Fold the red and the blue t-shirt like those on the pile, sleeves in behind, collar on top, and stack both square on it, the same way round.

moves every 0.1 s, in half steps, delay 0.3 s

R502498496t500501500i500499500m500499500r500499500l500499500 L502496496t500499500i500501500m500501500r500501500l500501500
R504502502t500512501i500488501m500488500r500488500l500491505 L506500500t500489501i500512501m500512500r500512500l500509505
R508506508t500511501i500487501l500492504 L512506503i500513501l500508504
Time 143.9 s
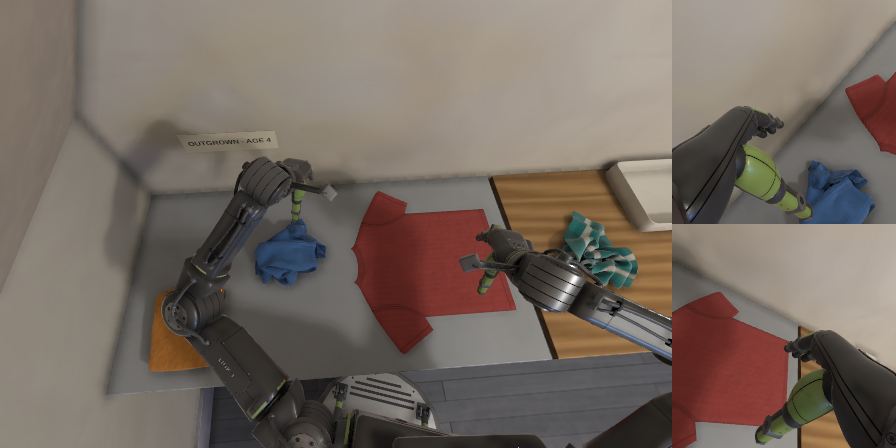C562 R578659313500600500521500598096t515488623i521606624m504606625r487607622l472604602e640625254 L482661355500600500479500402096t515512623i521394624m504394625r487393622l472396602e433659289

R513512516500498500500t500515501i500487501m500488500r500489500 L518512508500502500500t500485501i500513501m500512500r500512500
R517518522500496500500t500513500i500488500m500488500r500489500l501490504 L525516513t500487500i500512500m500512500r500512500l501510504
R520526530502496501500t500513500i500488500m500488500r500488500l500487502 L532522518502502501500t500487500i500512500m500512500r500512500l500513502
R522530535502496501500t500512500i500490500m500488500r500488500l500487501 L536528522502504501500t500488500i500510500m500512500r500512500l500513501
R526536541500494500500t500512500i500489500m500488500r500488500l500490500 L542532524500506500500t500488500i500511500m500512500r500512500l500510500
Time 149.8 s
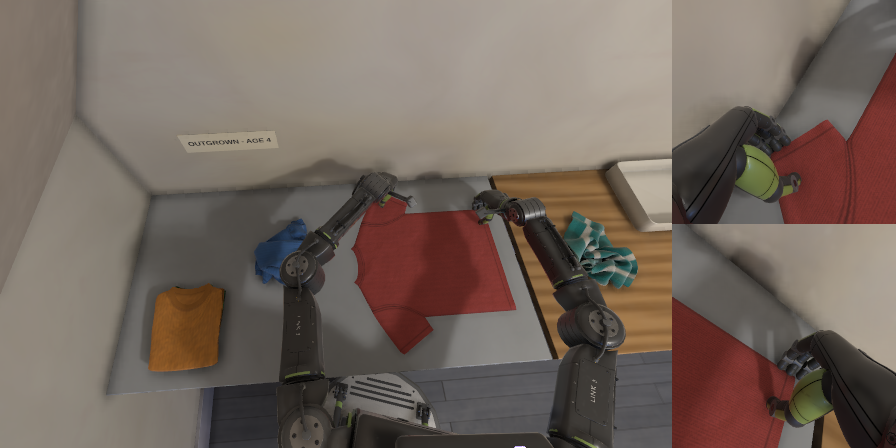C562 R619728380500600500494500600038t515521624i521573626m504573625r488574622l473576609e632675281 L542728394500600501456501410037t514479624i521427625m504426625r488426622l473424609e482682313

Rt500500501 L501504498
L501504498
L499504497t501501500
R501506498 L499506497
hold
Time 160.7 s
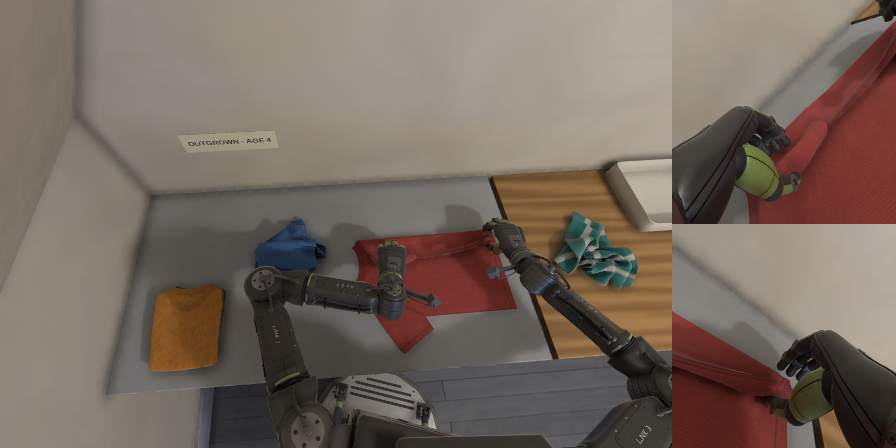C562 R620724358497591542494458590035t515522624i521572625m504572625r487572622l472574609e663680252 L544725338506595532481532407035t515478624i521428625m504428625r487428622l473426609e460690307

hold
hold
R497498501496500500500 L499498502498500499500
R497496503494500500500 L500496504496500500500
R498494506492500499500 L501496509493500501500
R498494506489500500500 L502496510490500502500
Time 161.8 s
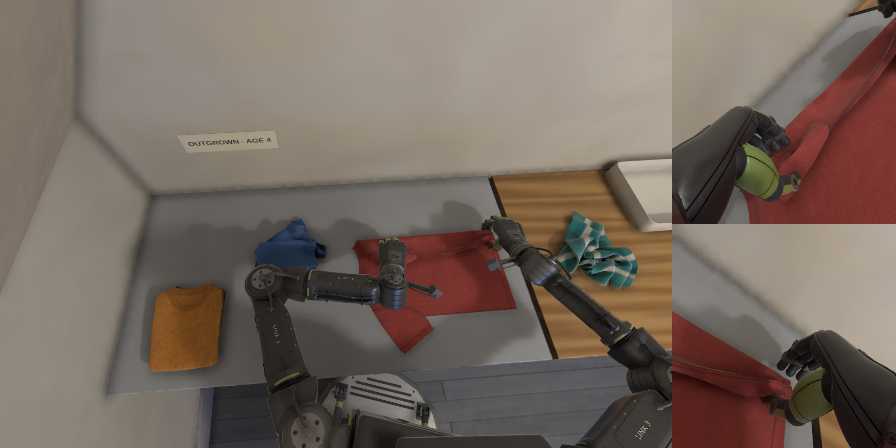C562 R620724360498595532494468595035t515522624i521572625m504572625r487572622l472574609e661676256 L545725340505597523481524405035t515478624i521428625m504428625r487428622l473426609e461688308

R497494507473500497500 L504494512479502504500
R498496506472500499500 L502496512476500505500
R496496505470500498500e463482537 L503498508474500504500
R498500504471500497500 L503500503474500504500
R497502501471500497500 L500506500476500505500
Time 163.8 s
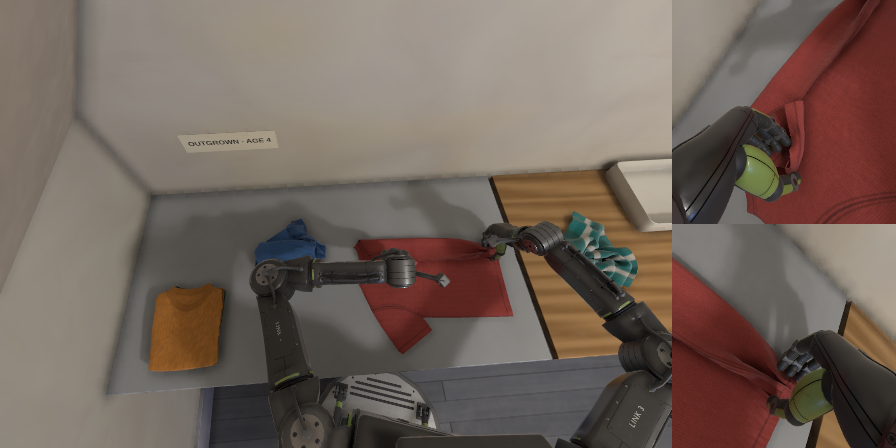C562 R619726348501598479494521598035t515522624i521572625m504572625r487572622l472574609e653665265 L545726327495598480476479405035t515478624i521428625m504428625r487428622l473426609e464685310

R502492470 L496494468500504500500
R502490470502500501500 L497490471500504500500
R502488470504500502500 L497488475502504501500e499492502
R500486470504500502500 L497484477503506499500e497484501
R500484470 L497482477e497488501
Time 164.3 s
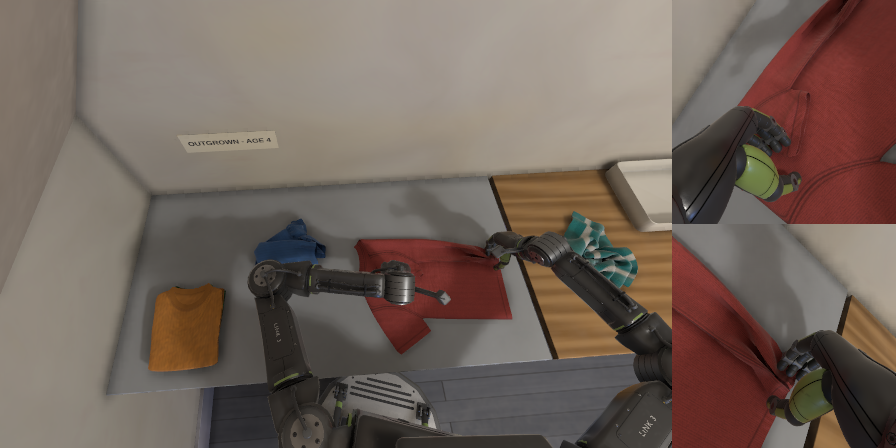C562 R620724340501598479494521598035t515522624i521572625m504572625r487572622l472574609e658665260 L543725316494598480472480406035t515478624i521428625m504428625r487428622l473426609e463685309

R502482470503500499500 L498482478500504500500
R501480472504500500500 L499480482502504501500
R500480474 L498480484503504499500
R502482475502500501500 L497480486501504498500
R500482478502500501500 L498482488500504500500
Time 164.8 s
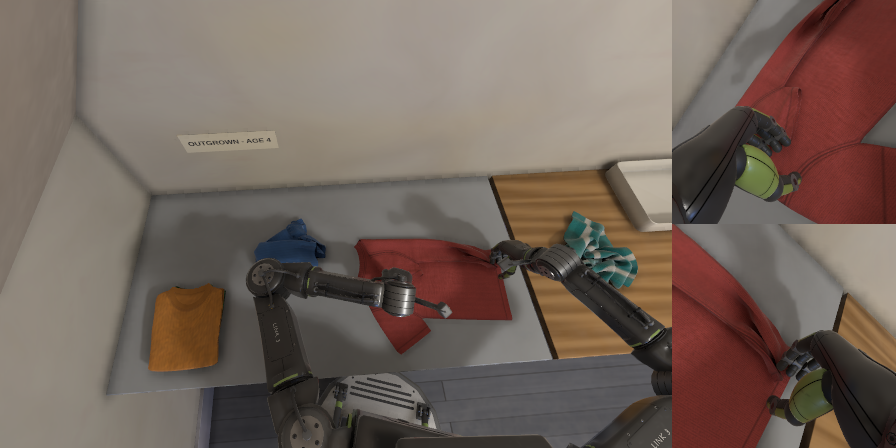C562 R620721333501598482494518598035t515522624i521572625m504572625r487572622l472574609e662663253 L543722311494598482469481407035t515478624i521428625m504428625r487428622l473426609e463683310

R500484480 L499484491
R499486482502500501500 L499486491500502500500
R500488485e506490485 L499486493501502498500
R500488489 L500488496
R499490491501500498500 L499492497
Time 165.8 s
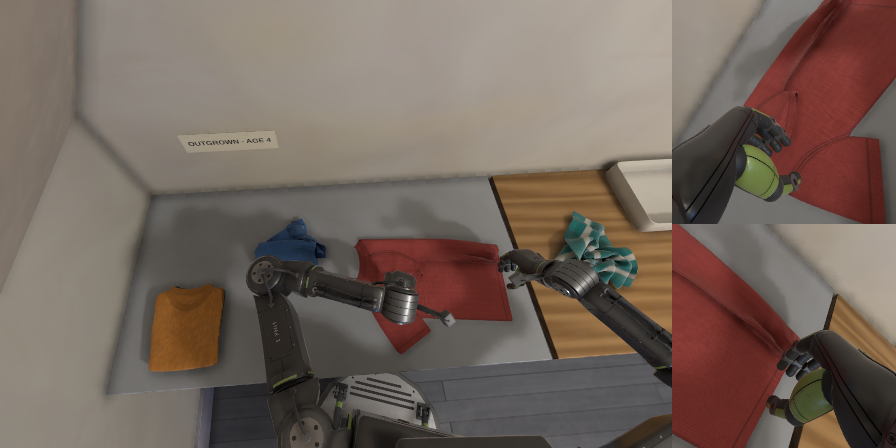C562 R621715324501599486494514599035t515522624i521572625m504572625r487572622l472574609e666661245 L543715306494598484465483408035t515478624i521428625m504428625r487428622l473426609e464679310

L496498498
hold
L498500499502502501500
L498500499
L498498499500500500500
hold
R498496495t500503500i500499500m500499500r500498500l500498500 L500498496500498500500t500496499i500501500r500502500l500502500
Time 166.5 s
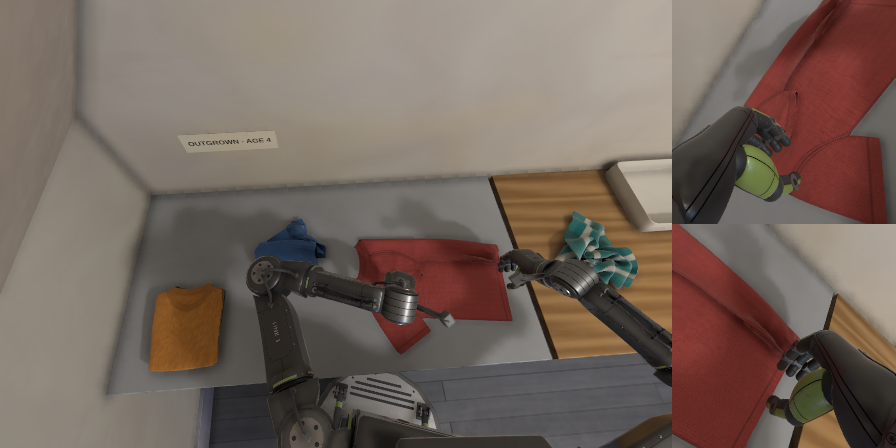C562 R621715324501599486494514599035t515522624i521572625m504572625r487572622l472574609e666661245 L543715306494599484464483408035t515478624i521428625m504428625r487428622l473426609e464679310

R498498490502500501500t501511498i499495499m500497499 L502498490503494499500t501488497i500505499m500502499e507486503
R498498484502502501500t500504500i500498500m500499500 L508498482504488500500t500495499i500502500m500501500l500502500e516478509
R497498477504502502500t501512497i500494499m500496499 L511498474504484500500t501488498i500506499m500503500e526468511
R496500472504502500500t499495501i500501501m500500501 L513500469507480499500t499506502i500499501m500501501e538464512
R496500468504504500500 L514502467507476499500t500498500i500502500m500501500e550458510
R494502467504504500500 L515504465507474499500t499508502i500498501e559462509
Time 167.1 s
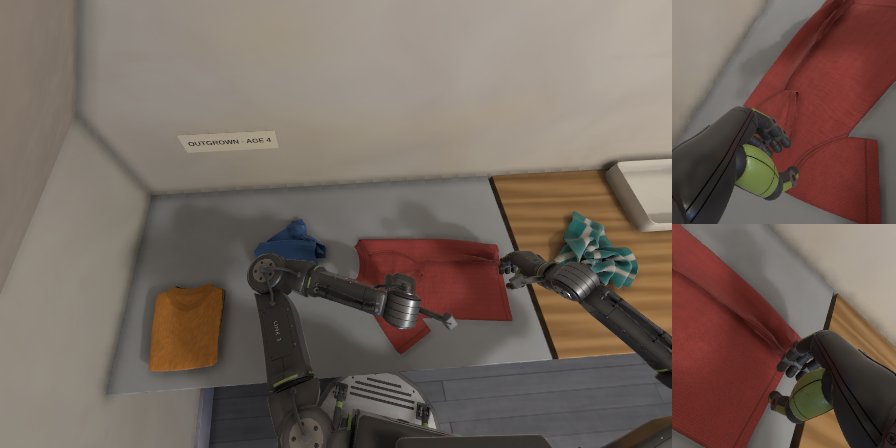C562 R620715322500599486494514599025t516529623i521569625m504570625r487570622l472572609e667661243 L543715305495599485469484406025t516470623i521431625m504429624r487430622l472427609e466677311

R496504468504504500500i500501500 L514506467509472499500e563464509
R496506468504502500500 L511508468509472499500t500505501e568466504
R497508471506502500500 L509510469507472499500i500499500e563462500
R498510473506504500500 L507512468507472499500e564464497
R498510473504504500500 L505512472509472499500e568466492
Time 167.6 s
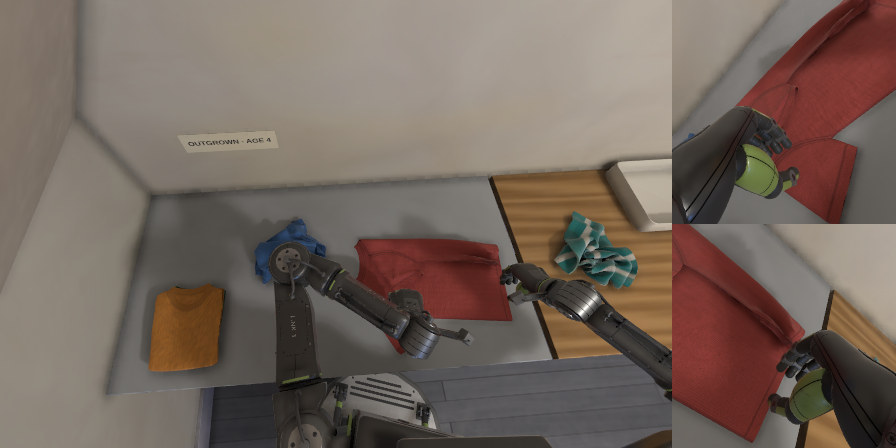C562 R620716314500600491498509600030t515525624i521569626m504570626r487570622l472572609e670662236 L548716296498600491490491401027t515473624i521432625m504431625r487430622l472428609e480667314

R497512475504502500500 L504514474507472499500e562472491
R498516478504502500500 L503520477504474500500e557474489
R498522480502502501500 L500524480504478500500e551476487
R498526484500504500500 L499530482503482499500e544482488
R498526488 L499528487500486500500e535488489
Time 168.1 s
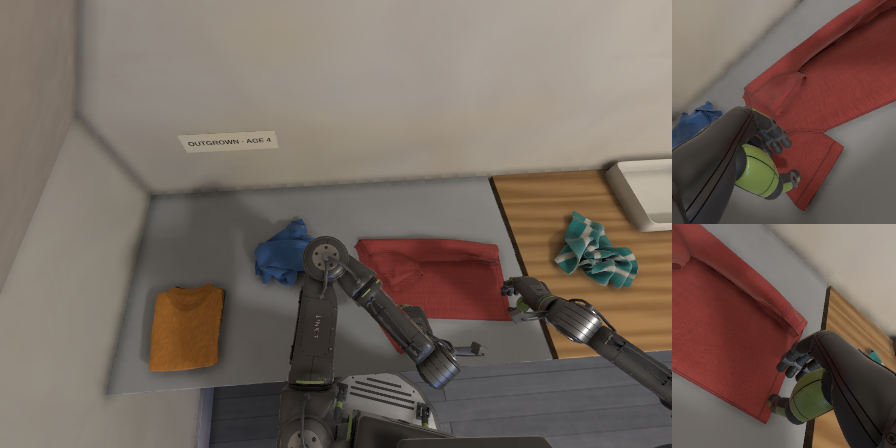C562 R620719307500600496500504600030t515524624i521569625m504570626r487570622l472572609e672665230 L550720289500600499516499401030t515475625i521431625m504431625r487430622l472428609e497658313

R498520490 L499522491500490500500e528492490
R499512493502500501500 L498512495e516494494
L499504497500498500500e508496497
L498500499
hold
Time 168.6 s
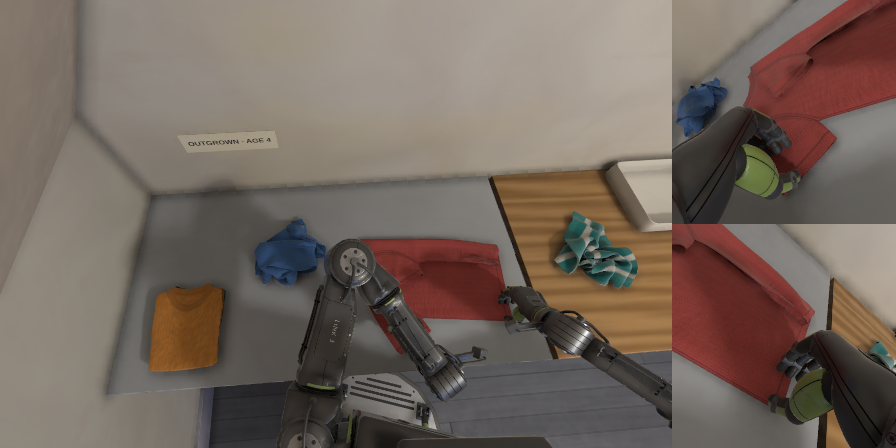C562 R620726304500600497502503600030t515524624i521569625m504570626r487570622l472572609e673668227 L550727285500600501531501405030t515475625i521431625m504431625r487430622l472428609e508653310

hold
R498500499
R498502499 L498502499
R498504499
R498502499 L498504499
R498502499
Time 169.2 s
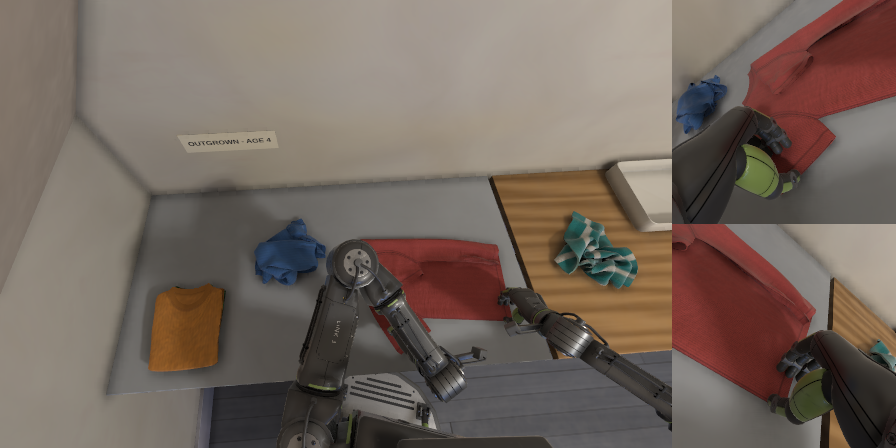C562 R620727303499600498502502600030t515524624i521569625m504570626r487570622l472572609e673668226 L550728285500600501532501405030t515475625i521431625m504431625r487430622l472428609e508653309

R496504498 L498504499
R496504498
R499504497 L499504497
R499504497m500501500
L498502499m500500501
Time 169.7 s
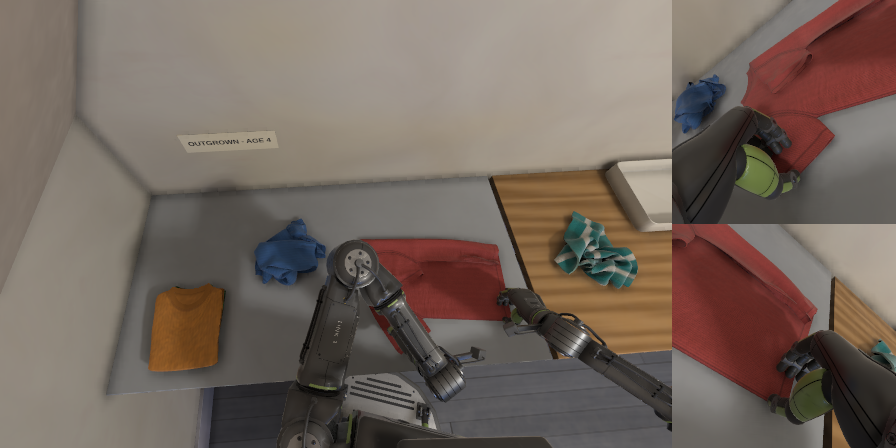C562 R620728304499600498502502600030t515524624i521569625m504569625r487570622l472572609e673669227 L550729285500600501532501405030t515475625i521431625m504431625r487430622l472428609e509654309

Lt500501500
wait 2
Lt500501500
Lm500499500
R498504499t500505500i500495500m500496500r500495500l500495500 L497504501t500496500i500505500m500505500r500506500l500505500
R499504502 L497504503
R498504504t500505500m500496500r500495500l500495500 L496502505i500505500r500506500l500505500
R498504504t500505500i500495500m500496500r500494500l500495500 L496502505t500496500i500505500m500505500r500506500l500505500
R498504504i500496500m500496501r500495500l500495500 L496504505t500496500i500505500m500505500r500506500l500505500
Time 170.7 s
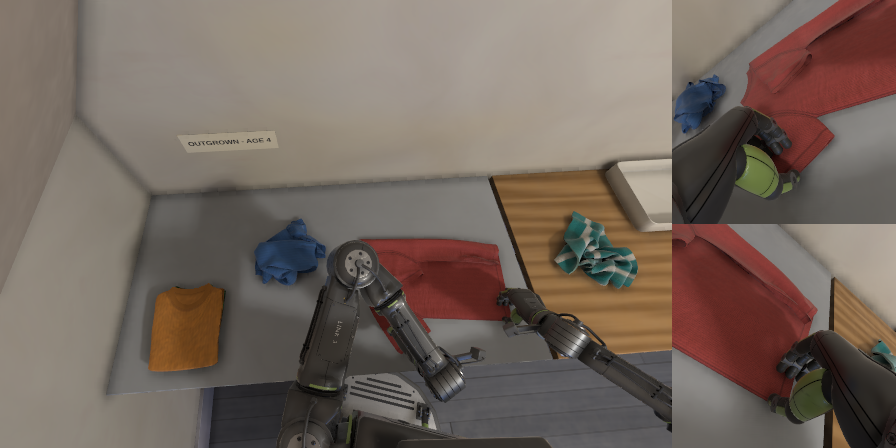C562 R620728304499600499502501600026t515526624i521567625m504567625r487568622l472570609e673669227 L550730285500600502532501405027t515474624i521433625m504433625r487433622l472430609e509654309

R498504504t500504500i500496500m500496501r500494500l500495500 L496504505t500496500i500505500m500505500r500506500l500505500
R498504504t500504500i500496500m500496500r500494500l500495500 L496502505t500496500i500505500m500505500r500506500l500505500
R498504504t500505500i500496500m500496500r500494500l500495500 L496504505t500496500i500505500m500505500r500506500l500505500
R498504506t500505500i500496500m500496500r500494500l501495500 L496504505t500496500i500505500m500505500r500506499l500505500
R498504506t500505500i500496501m500496501r500494500l501495500 L496502505t500496500i500505500m500505500r500506499l500505500
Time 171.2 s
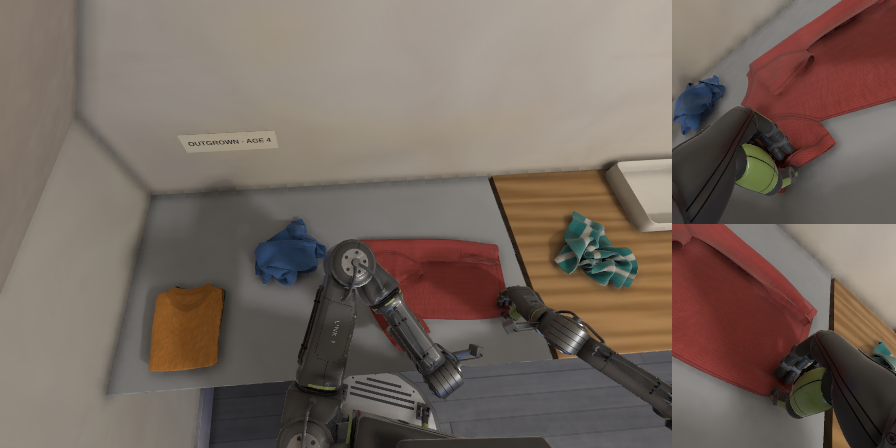C562 R620728306499600499502501600013t515533624i521560625m504560625r487559622l472562609e673669228 L549729287500600502532501405013t515468624i521440625m504441625r487442622l472438609e507654310

Rt500505500i500496501m500496501r500494500l500495500 Lt500495500i500505500m500505500r500506500l500505500
R498504499498500499500t500506500i500496501m500496501r500494500l500495500 L497504501t500495500i500505500m500505500l500505500
Rt500507499i500494499m500495500l500495500 Lt500495500i500506499m500505500l501505500
Rt500509499i500494498m500495500l500495500 Lt500493500m500505500l501505500
Rt500504499m500494500 Lt501491497i500505498m500502499
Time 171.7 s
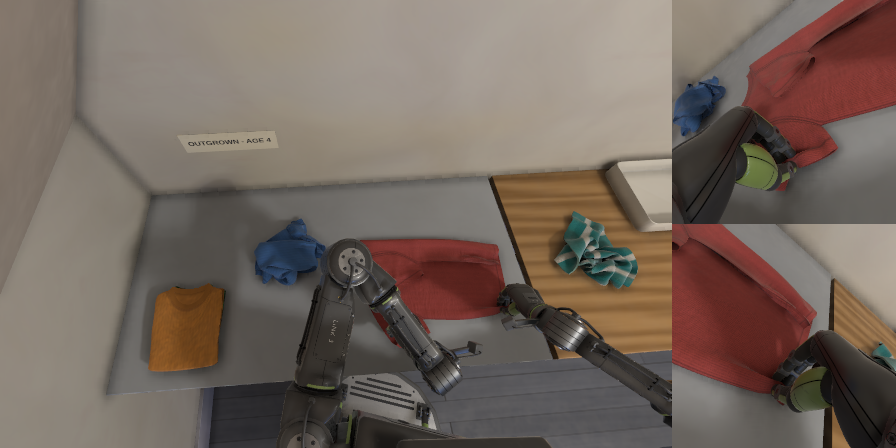C562 R620728307499600498503502600001t515537625i521553626m504554625r487550622l472554609e673669229 L549729288500600501532501405001t515464625i521447626m504448625r487451622l472446609e506654310

R499504497t501517494i499491497m500497498 L498504499t502477491i499513495m501506497
Rt503530487i498484494m501494496 Lt504466484i497520491m501510495
Rt505540480i498479490m501492494 Lt504462481i496522490m501511495
hold
hold
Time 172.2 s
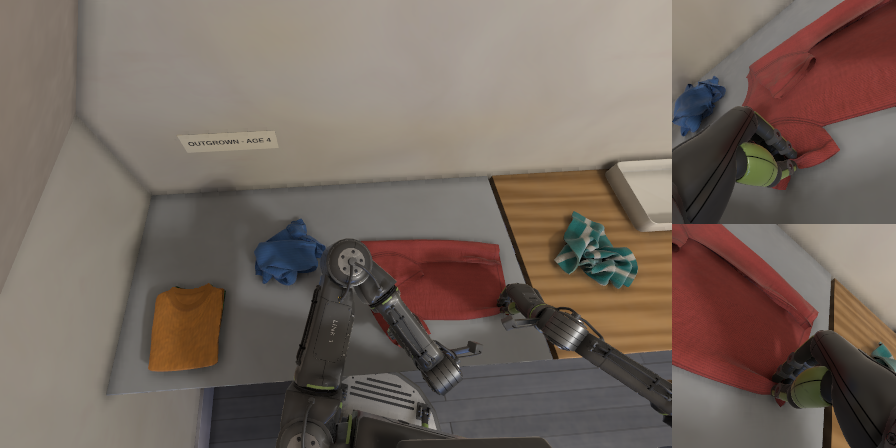C562 R620728307500600498502502600000t514538626i521551626m504550626r487547622l472549609e673669230 L549729288500600501532501405000t515462625i523449626m504450625r487453622l473451609e506654310

hold
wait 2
R498502499 L496498500
R498500499498500499500 L497494503498502499500
R497498501496500500500 L498488506
R497496501496500500500 L497482507498502499500
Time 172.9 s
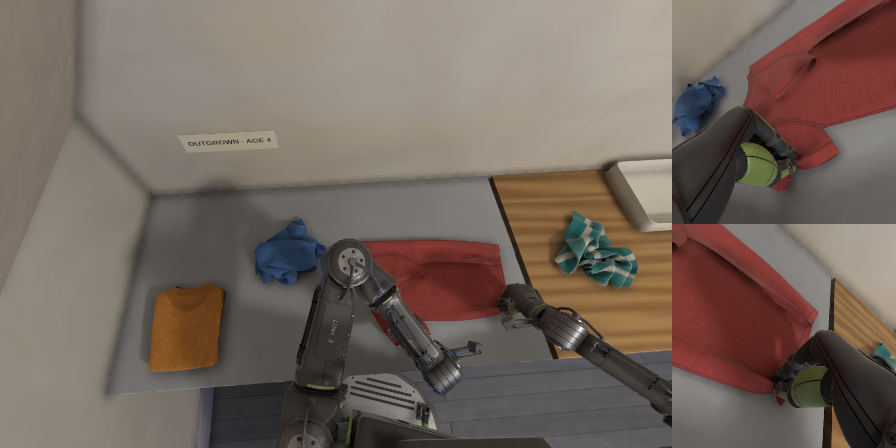C562 R620728307500600498503502600000t514540625i521551626m504550625r487547622l472549609e673669230 L549729288500600501532501405000t515462625i522450626m503451626r487453622l473451609e506654310

R499492502496500500500 L498478510496502498500
R498488504496500498500 L498476510494504498500
R498486506494500500500 L499472513494504500500
R498486506494500500500 L498470516494504500500
R500486506492500499500 L498468521493504497500
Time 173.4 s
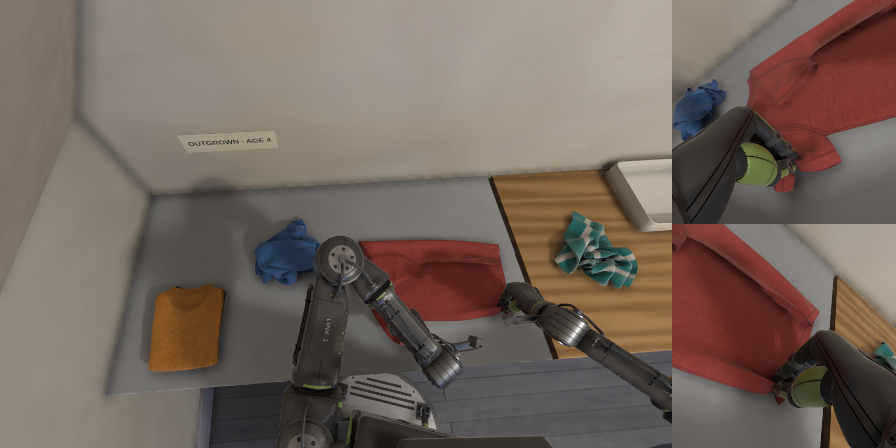C562 R620727307499600494503506600000t514540625i521551626m504550625r487547622l472549609e672668231 L549726290501600498531498405000t515462625i522450626m503451626r487453622l473451609e501652310

R498486506492500499500 L498468521493504497500
R499486508492500499500 L499468523493506497500
R499486508491500501500 L498468525493508497500
R498484510491500501500 L498468530492508499500
R498484510492500499500 L500468532492506499500
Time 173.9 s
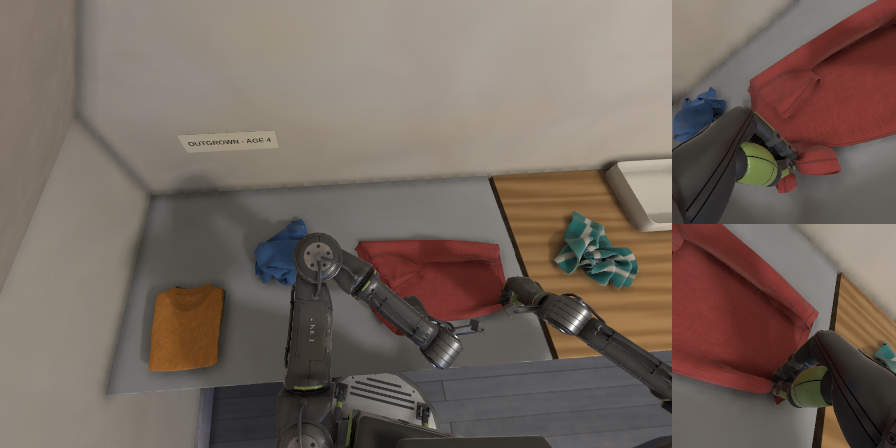C562 R620724309500599487503513599000t514540625i521551626m504550625r487547622l472549609e671666234 L549718295502600491527491404000t515462625i522450626m503451626r487453622l473451609e492648310

R500486511492500499500 L499470534492506499500
R500488511491500501500 L498472536493508497500
R499488513491500501500 L498476536493508497500
R499490513490500498500 L498482536493506497500e476498496
R499494513490500498500 L498488536493506497500
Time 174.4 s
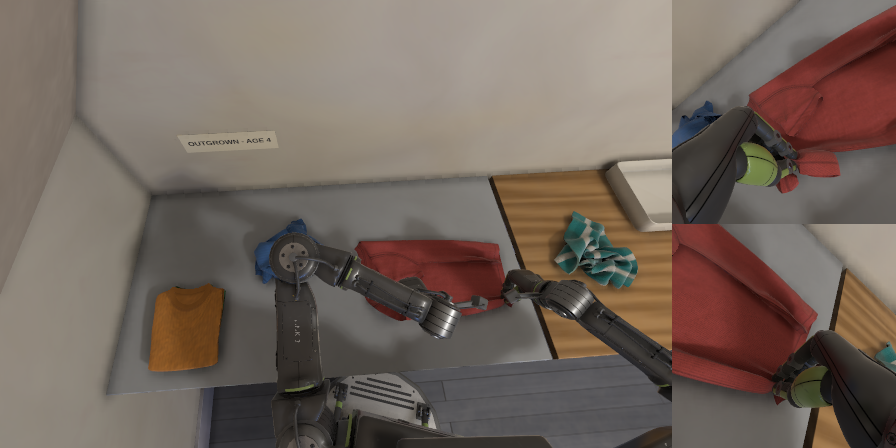C562 R620721312500598479502521598000t514540625i521551626m504550625r487547622l472549609e669664239 L550710304503599484520483403000t515462625i522450626m503451626r487453622l473451609e482647310

R498496514489502500500 L500494537492508499500
R498498514489502500500 L500504537492508499500
R498500514489500500500 L499510539492506499500
R499500513489500500500 L499514539492506499500
R498500514489500500500 L499518539490506498500
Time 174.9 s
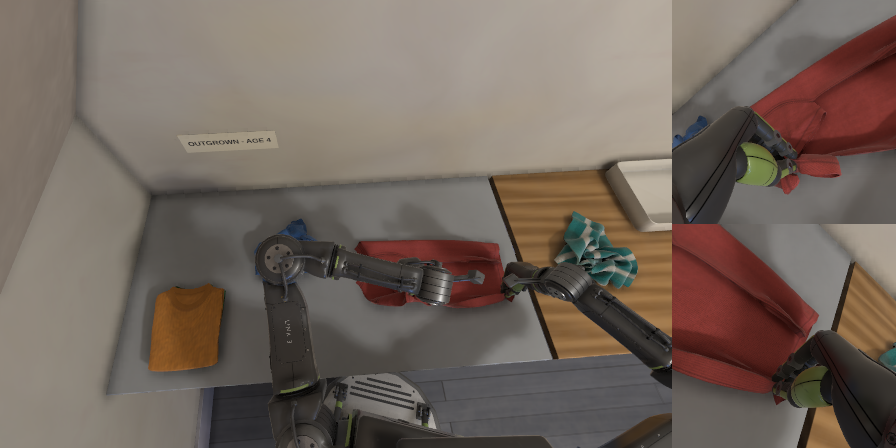C562 R620719315499595469503531595000t514540625i521551626m504550625r487547622l472549609e666662245 L550707314503597476513475404000t515462625i522450626m503451626r487453622l473451609e475648309

R498502514487500499500 L500520537490506498500
R498502514487500499500 L500522537492506499500
R499504513487500501500 L499522534492504499500
R499504513487500501500 L498522530492504499500
R499506513487500499500 L500522526492504499500
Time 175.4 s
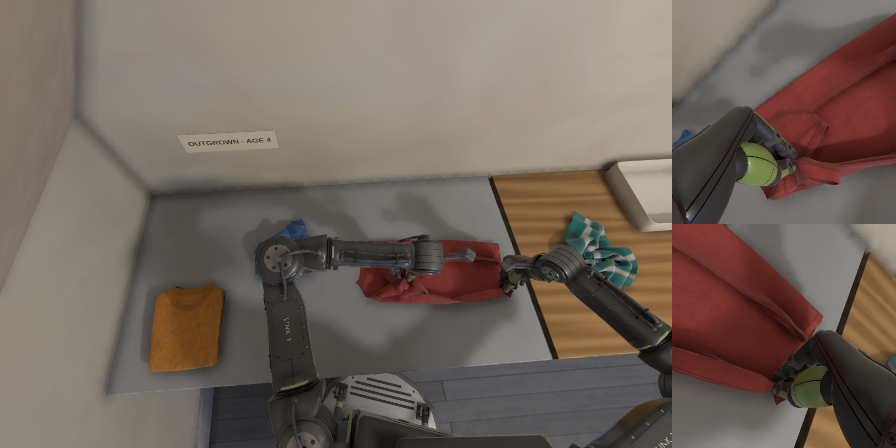C562 R620720319499591459503541591000t514541625i521551626m504550625r487547622l472549609e662661252 L550712324502594467507466406000t515462625i522450626m503451626r487453622l473451609e474653311

R498506510489500500500e481498525 L500522522492504499500
R499508508489500500500e483498521 L500520520494504500500
R499506508492500499500 L500520515494504500500
R500506506494500500500 L499516513
R498506506494500500500 L498514510496502498500
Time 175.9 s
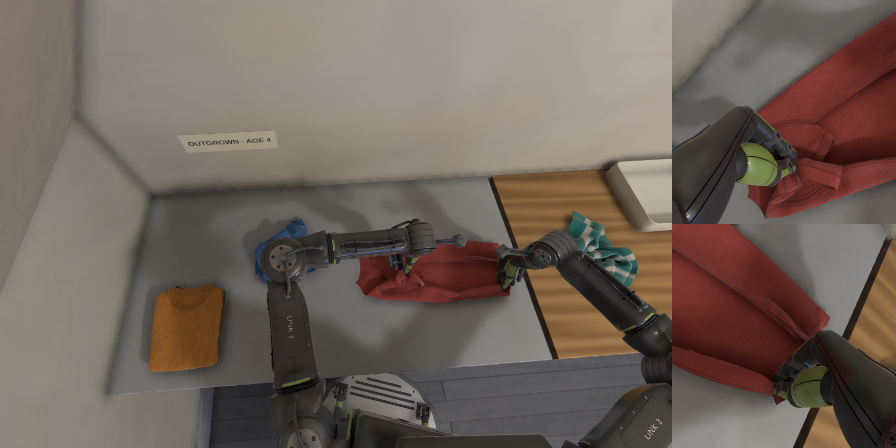C562 R620722322498586448502552586000t514541625i521552626m504550625r487547622l472549609e658662259 L550718332501591459503459409000t515462625i522450626m503451626r487453622l473451609e475659312

R498504504494500500500 L499510508496502498500
R499502502 L500506504
R500500500 L499502502
R498498499500500500500 L500500500500500500500
hold
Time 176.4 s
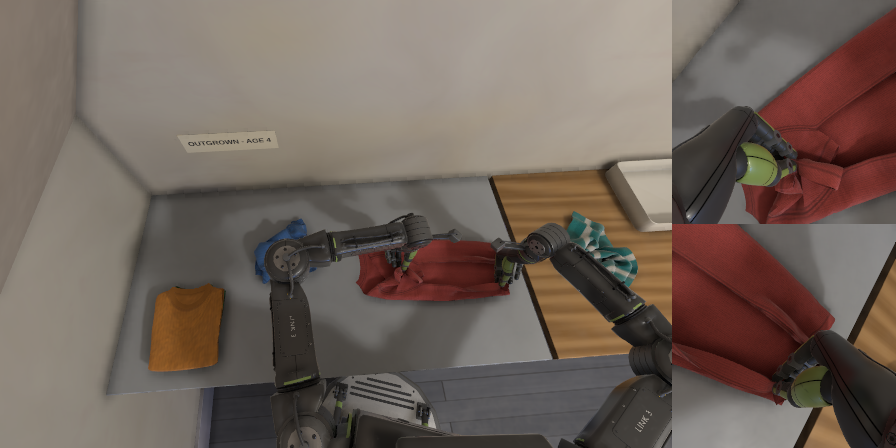C562 R620724324499582443502557582000t514541625i521552626m503550625r487547622l472549609e654662264 L550722335501589455501455411000t515462625i522450626m503451626r487453622l473451609e476663313

L499498497
R499498497
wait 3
R499498502497500501500 L497498503497500501500
R500500504496500500500 L492500508496500500500e500498500
R501500509492500499500 L490500513494500500500e500500500
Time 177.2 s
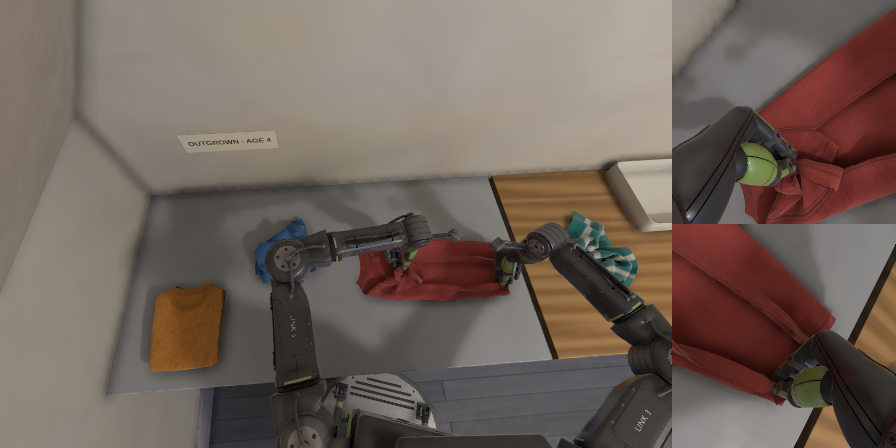C562 R620724324499582442502558582000t514541625i521552626m503550625r487547622l472549609e654663264 L550723335501589455501455411000t515462625i522450626m503451626r487453622l473451609e476663313

R502500510491500501500 L486500518494500500500e500502500
R502502510489500500500 L486500518492502499500
R502500510491500501500 L487500516494500500500
R501500507492500499500 L488500514494500500500
R500498504494500500500 L491500511496500500500
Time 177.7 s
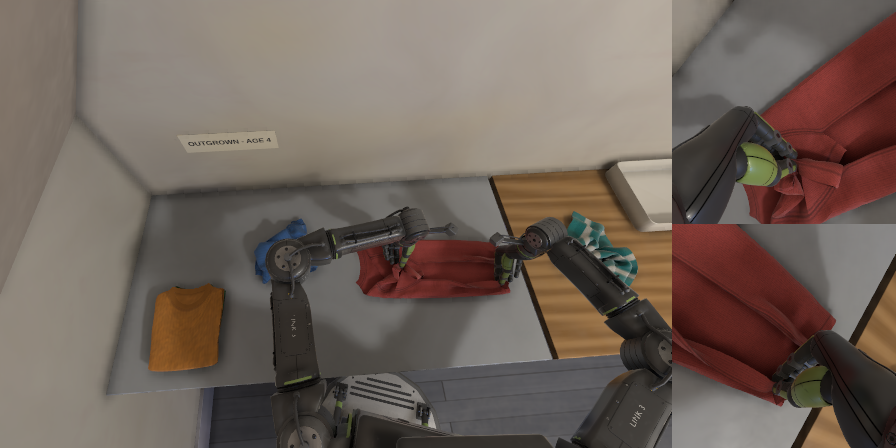C562 R621724326498579438502562578000t514541625i521552626m503550625r487547622l472549609e651663267 L549723338500587451501451413000t515462625i522450626m503451626r487453622l473451609e476663313

R499498502
L498498499
hold
hold
hold
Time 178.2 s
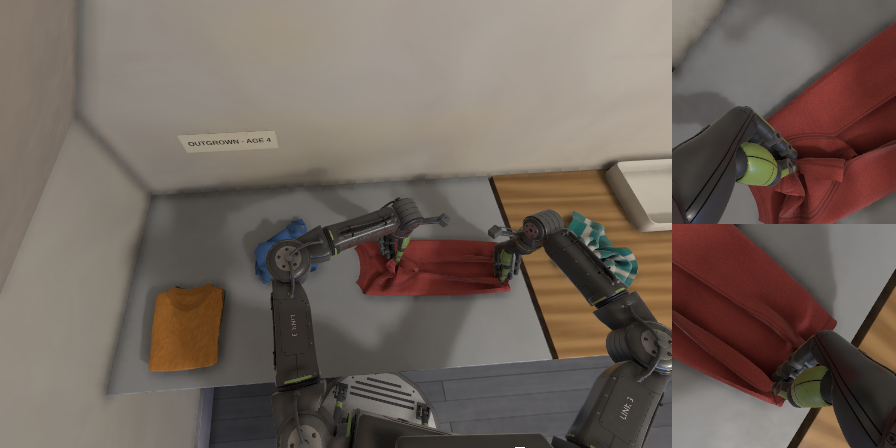C562 R621725327498574433502567574000t514541625i521552626m503550625r487547622l472549609e647664271 L546724342501585447501447415000t515462625i522450626m503451626r487453622l473451609e476664313

R500496500502500501500t505532484i498482492m501493496r500502500l500502500 L498496499t504467484i497518491m501507495r500498500l499498500
R500494500504500500500t503513493i499498498m501504499r500507500l499508501 L498494499t502485493i498503497m501496498r499489501l497491501
R498492499504500500500t501491499i500512500m500514501r499517500l499519501 L500494500502500501500t501507499i499487500m501487500r499478502l498482501
R498490499504500500500t501482500i499516500m500519501r500519500l500521500 L500494500504500500500t501516500i500482500m501484500r500484500l500480500
R498490499506500500500t501478500i500517499m500517500r501513500l501514499 L500492500t501520501i500483500m501486500r501486499l501488499
R500492500507500499500t500486500i500510499m500508499r501509500l501507499 L498492499503500499500t500513501m500489500r501494498l501493499
R500492500505500498500t500496500i500503499m500502500l501503500 L498494499t500504500i500497500m500494500l501496500
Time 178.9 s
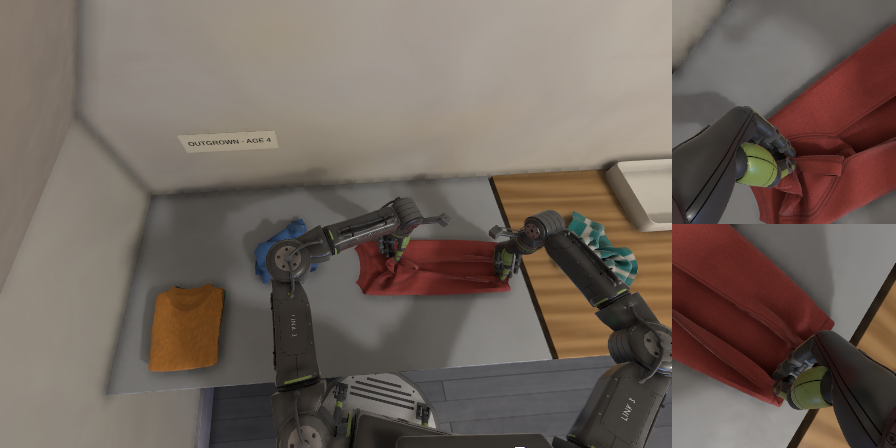C562 R621724328498575434502566575000t514542624i521554626m504553625r487551622l471553610e648664270 L546723342500585447501447415000t514460624i521447626m503448625r487447622l471446610e476664313

R498494499504500500500 L498496499502500501500l501497500
R498496499 L500496500i500501500
hold
hold
hold
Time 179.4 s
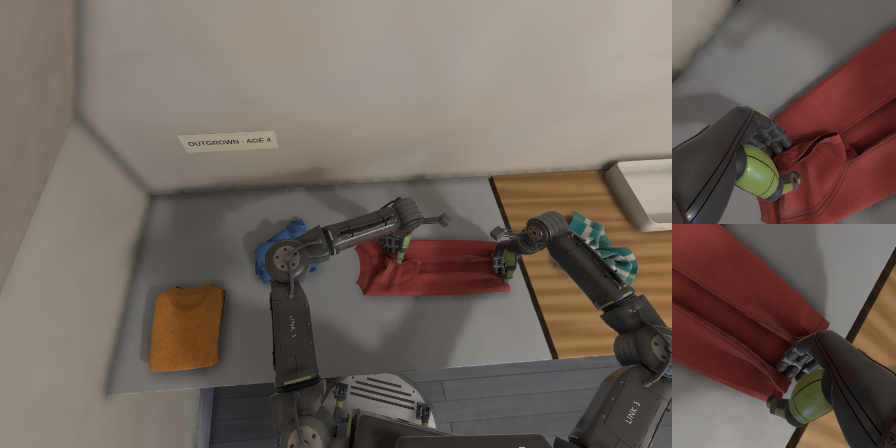C562 R621723328499579439502562579033t515523624i521570625m504571625r488570622l472572609e649663269 L546722342500586449501449414033t515477625i521430626m504430625r487429621l472428609e476663313

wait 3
R498492504504498500500 L498492504504500500500
R497484507509498499500 L496484509509502499500
R497474512515498500500 L496474514513504499500
R496468516519496501500 L498466516516504498500
R497462518523490501500 L499462513518508499500
R497462518523486503500e511484485 L500462504519512497500
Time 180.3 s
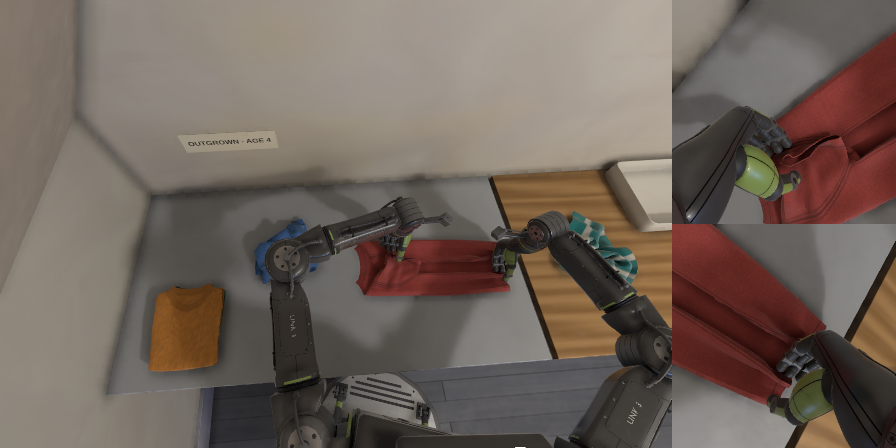C562 R621721329499581441502559581032t515523624i521570625m504570626r488570622l472573610e650662268 L546721344500588452500452412032t515477624i521430626m504429625r487429621l472428609e476662313

R500464515520482504500 L503462499519516497500m500501500
R503464514520480504500 L503462497516518498500
R505466515519478506500 L509464495514520497500
R507466514519476506500 L513466495514522497500
R510470513517476505500 L515466495515520495500e493484495
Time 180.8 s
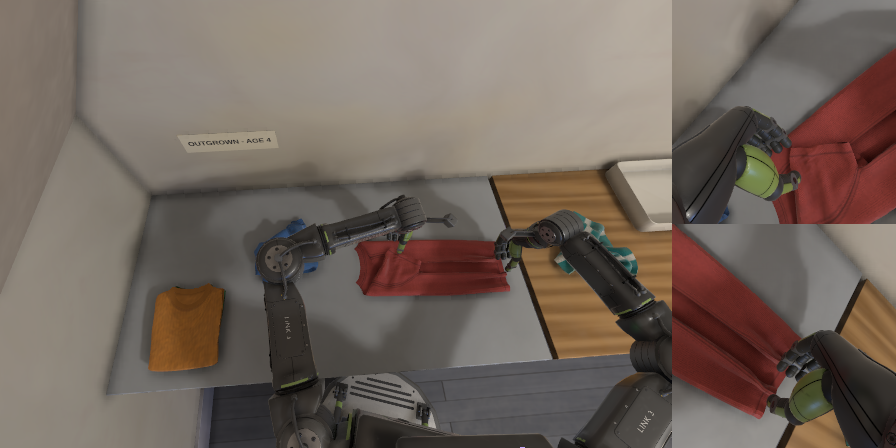C562 R621713335502591458492542590032t515523624i521570625m504570626r488570622l472573610e653659264 L546712347498594467491467406032t515477624i521430626m504430625r487429621l472428609e473658311

R511470511517476505500 L518466492513520495500e498480495
R514472508519478506500 L519470491512520496500e503486497
R516474504519478506500 L522474490514520497500
R514478504517480505500 L522476490512518496500
R513482501514484504500 L520482489510516498500
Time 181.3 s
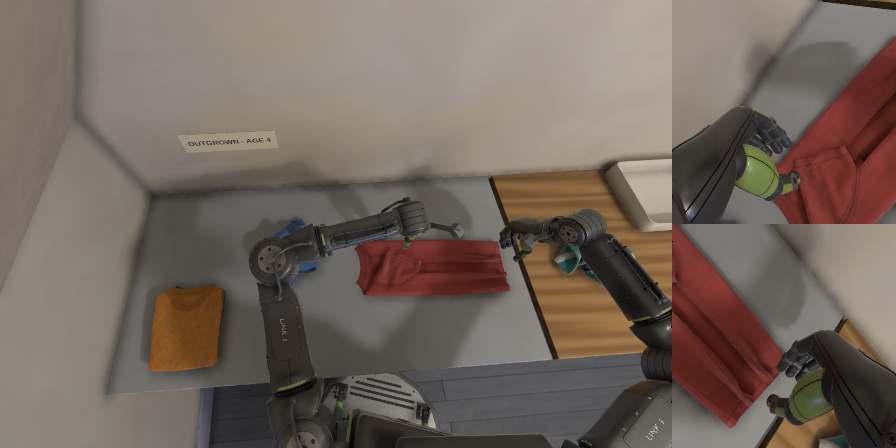C562 R624705340505597475470525592032t515523624i521570625m504570626r488570622l472573610e656659260 L550703347496598480472480406032t515477624i521430626m504430625r487429621l472428609e471653310

R511488500510488502500 L516486494508512497500
R507490499508492501500 L510490496505508498500
R503494499504496502500 L504494495503504499500
hold
hold
